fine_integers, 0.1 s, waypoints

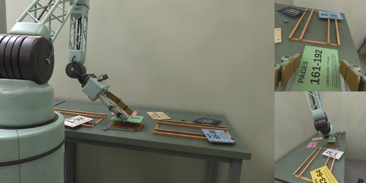R 510 199 64, 58 -56 -59, -69 -72 0, 104. Base. Camera -47 -733 369, 54 82 -17, 84 -54 5
51036,19893,6419,23528,-9435,11895,10352,0,0,0

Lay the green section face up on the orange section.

50994,19904,4802,23584,-9404,11914,9381,-17,-3,1
